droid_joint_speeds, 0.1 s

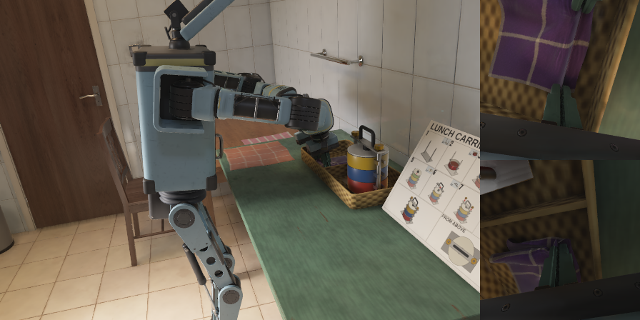R joints 86 18 -103 84 69 -65 -18, 497 -51 890, 21 7 -97, -98 -1 -21, 2. L joints 79 26 -95 89 66 -60 -23, 497 66 889, 23 -23 -95, -97 -1 -24, 3. Torso joints 519. Base. Camera -13 -1365 1482, 12 93 -36, 98 -17 -11

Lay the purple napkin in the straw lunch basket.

[0.00, 0.00, 0.00, 0.01, 0.00, 0.00, 0.01, 0.80, 0.00, 0.01, 0.00, 0.01, -0.01, 0.01, 0.01, 0.80, 0.000, 0.000, 0.000, 0.00]
